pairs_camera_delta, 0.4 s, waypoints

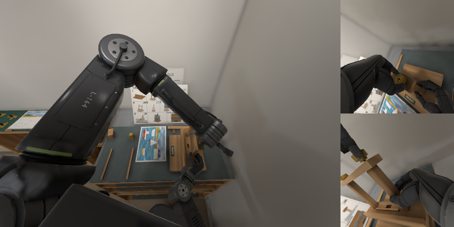R 122 210 584, -5 -53 84, 98 13 15, 15, tips 12 24 104, 18 51 106, 4 52 105, -10 52 103, -23 48 92. L 142 126 508, -17 69 70, -50 56 -67, 12, tips 12 -22 104, 13 -54 105, 5 -38 53, -8 -35 47, -18 -35 43. Base. Head 17 46. Camera 721, 0 -69 -72

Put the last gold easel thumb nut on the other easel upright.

R: position x=+0 y=+0 z=+0 grip=-15 thumb thumb_x=+1 thumb_y=+20 thumb_z=-7 index index_x=-1 index_y=-15 index_z=-6 middle middle_x=-1 middle_y=-5 middle_z=-2 ring ring_x=+0 ring_y=-3 ring_z=-2 little little_x=+0 little_y=+0 little_z=+0 | L: position x=+0 y=+3 z=+2 rotation rx=-1.5 ry=+4.8 rz=+5.1 grip=-12 thumb thumb_x=+2 thumb_y=-17 thumb_z=-5 index index_x=+3 index_y=+16 index_z=-6 middle middle_x=+0 middle_y=+0 middle_z=+0 ring ring_x=-1 ring_y=-1 ring_z=+0 little little_x=+1 little_y=+1 little_z=+1 | base forward=+0 left=+0 turn_left=+0.0
